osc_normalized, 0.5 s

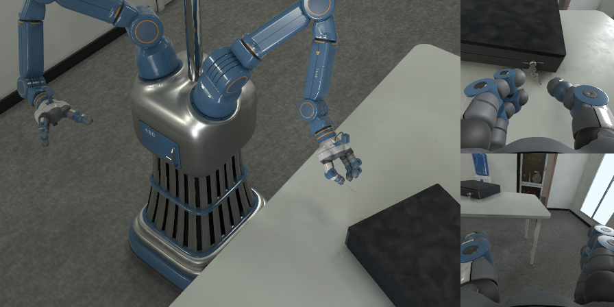R 446 -103 221, 22 97 -7, 97 -21 9, 115, tips 0 -72 116, 15 70 117, -15 70 117. L 9 609 143, 34 81 -48, 94 -28 19, 24, tips 0 24 115, 15 -23 117, -15 -23 117. Camera 1147 1131 1561, -51 -44 -74, -64 77 -1

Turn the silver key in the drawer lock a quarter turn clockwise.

[0.000, 0.000, 0.000, 0.000, 0.000, 0.000, -1.00, 0.000, 0.000, 0.000, 0.000, 0.000, 0.000, 0.000, 0.000, 0.000, 0.075, 0.296, -0.410, 0.148, -0.357, 0.225, 0.71, 0.000, -0.026, -0.011, 0.000, 0.021, -0.004, 0.000, 0.021, -0.004]
